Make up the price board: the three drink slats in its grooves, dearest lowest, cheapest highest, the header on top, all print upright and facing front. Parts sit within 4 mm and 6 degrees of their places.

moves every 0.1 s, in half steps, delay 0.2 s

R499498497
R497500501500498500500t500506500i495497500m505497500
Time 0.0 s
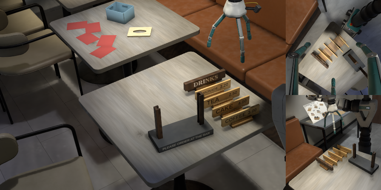C537 R569734632500600500424500435175t500404700i583548700m417548700e655674647

R494506506500492500500t500512500i490494500m510494500
R488522517500482500500t500512500i490494500m510494500
R480544525500472500500t500511500i491495500m509495500
R478560532500462500500t500511500i490495500m510495500
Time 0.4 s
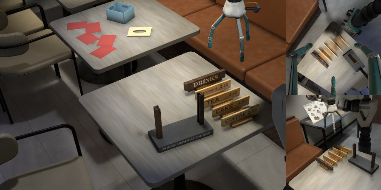C537 R568735633500600500425500434160t500414700i575543700m425543700e655675648

R477570534502456501500t500511500i491495500m509495500
R478570532502452501500t500511500i491495500m509495500
R478568531502450501500t500511500i491494500m509494500
R479566529502450501500t500511500i491494500m509494500
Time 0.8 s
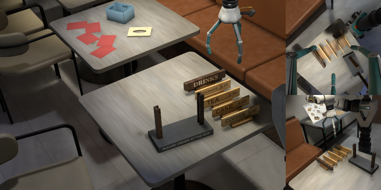C537 R565744638500600500440500420132t500428700i563537700m437537700e653679650

R480564527500450500500t500511500i490494500m510494500
R482562526500450500500t500511500i490495500m510495500
R482562526500450500500t500511500i490495500m510495500e488530510
R483562524502450501500t500512500i490494500m510494500
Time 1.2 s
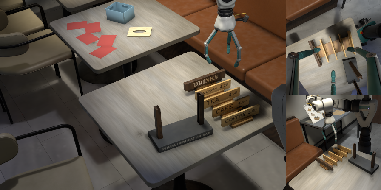C537 R562755643500600500464500407104t500443700i551529700m449529700e650685652

R483562524502450501500t500512500i490494500m510494500
R483564524502450501500t500512500i490494500m510494500
R482564526500450500500t500512500i489494500m511494500
R482566527500450500500t500512500i489494500m511494500
